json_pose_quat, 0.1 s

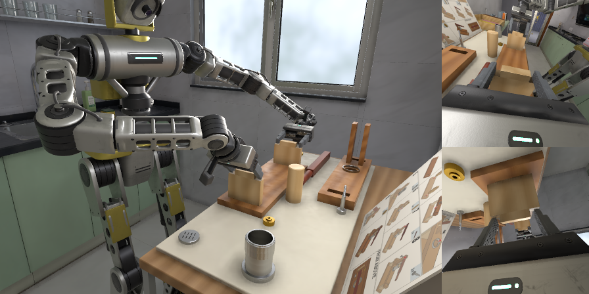R 440 79 120, -14 72 -68, -98 -20 -1, 76. L 374 415 116, 19 -97 -16, -98 -20 0, 77. Camera 885 -475 421, -66 68 -31, 72 70 1
{"right": {"position": [0.440, 0.079, 0.120], "rotation": [0.255, -0.712, 0.578, 0.306], "gripper": 0.076}, "left": {"position": [0.374, 0.415, 0.116], "rotation": [0.410, 0.590, -0.483, 0.500], "gripper": 0.077}}

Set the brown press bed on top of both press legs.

{"right": {"position": [0.441, 0.078, 0.121]}, "left": {"position": [0.374, 0.416, 0.117]}}
